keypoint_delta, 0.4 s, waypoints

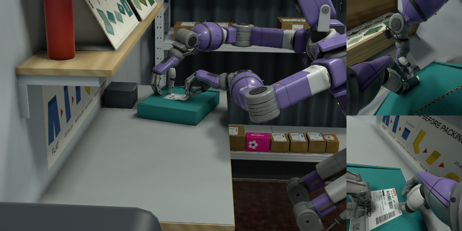R -30 585 1970, 2 100 -5, -90 -1 -43, 22, tips 15 28 125, 21 64 125, 4 65 125, -13 65 121. L 67 572 1929, -64 72 26, 67 69 -28, 0, tips 16 -40 124, 22 -53 125, 3 -53 125, -12 -46 121. Base. Camera 655, 0 33 94, 100 -1 0

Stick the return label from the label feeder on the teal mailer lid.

R500507502508500504494500497t498495500i500500500m500505502r500500500 L501495499516515493492492503t499512500i499489500m500490500r500486500 B500500500
